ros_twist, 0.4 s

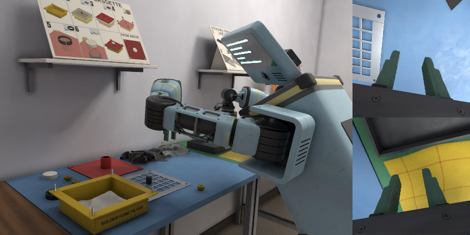R 539 -285 105, 0 -1 -100, 0 -100 1, 34. L 571 112 141, 0 0 -100, 1 -100 0, 36. Base. Camera -254 998 410, 66 -74 -15, -74 -67 4

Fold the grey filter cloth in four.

right_twist: {linear: {x: 0.000, y: 0.000, z: 0.000}, angular: {x: 0.00, y: 0.00, z: 0.00}}
right_gripper: {position: 0.034}
left_twist: {linear: {x: 0.000, y: 0.000, z: 0.000}, angular: {x: 0.00, y: 0.00, z: 0.00}}
left_gripper: {position: 0.036}
cmd_vel: {linear: {x: 0.101, y: 0.000}, angular: {z: -0.002}}
